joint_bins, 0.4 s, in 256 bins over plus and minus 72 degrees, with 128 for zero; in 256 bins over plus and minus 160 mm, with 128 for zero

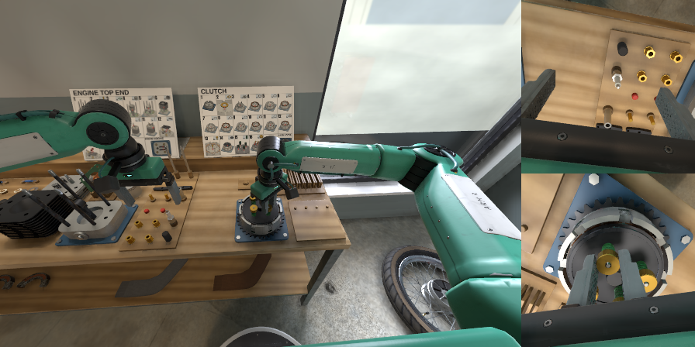R joints 86 28 -87 112 -93 93 -137, 497 -56 91, 0 0 -100, -65 76 0, 23. L joints 113 58 -99 125 106 -92 65, 452 250 201, 1 0 -100, 2 100 0, 110. Torso joints 554. Base. Camera 139 -5 545, 76 -5 -65, -7 -100 0

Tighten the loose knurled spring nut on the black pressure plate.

126 128 130 128 126 130 213 22 128 128 128 128 128 128 128 254 128 128 128 128
